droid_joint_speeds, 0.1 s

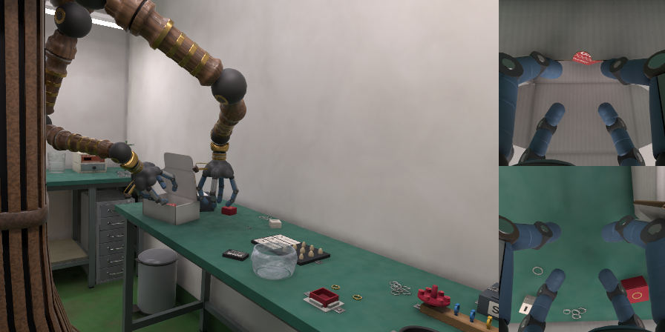R joints 16 61 -107 78 63 -69 21, 616 44 920, 0 0 -100, 62 79 1, 75, tips 0 -47 179, 45 0 179, 0 47 179, -47 0 179. L joints -55 -33 6 117 -46 -72 37, 432 190 935, 70 29 -65, -69 49 -54, 72, tips 0 44 178, 43 -2 178, 0 -47 179, -47 0 179. Torso joints 618. Base. Camera -51 -1320 1270, 51 85 -12, 86 -51 6

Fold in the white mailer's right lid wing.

[-0.06, -0.09, 0.06, 0.19, -0.15, -0.23, 0.76, 0.62, 0.000, 0.000, 0.000, 0.000, 0.000, 0.000, 0.000, 0.000, 0.000, 0.000, 0.000, 0.000, 0.00, 0.00, 0.00, 0.01, 0.01, 0.00, -0.01, 0.60, 0.000, 0.000, 0.000, 0.011, 0.003, 0.001, 0.000, 0.000, 0.000, 0.000, 0.000, 0.000, -0.003, 0.000, 0.000, 0.00]
